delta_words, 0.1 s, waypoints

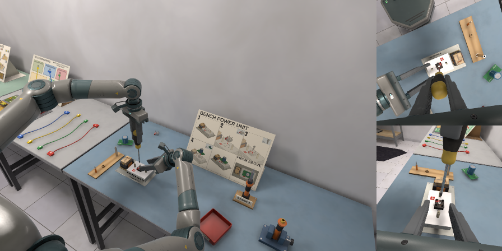R -166 854 853, -70 60 39, 49 0 87, 47. L -203 704 874, 0 100 0, -72 0 69, 29. Base. Camera 938, 3 58 82, 100 -5 0

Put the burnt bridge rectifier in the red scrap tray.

R left 2 down 3 away 1 tipaway 0 L down 1 tipaway 0 close 10 B500500500
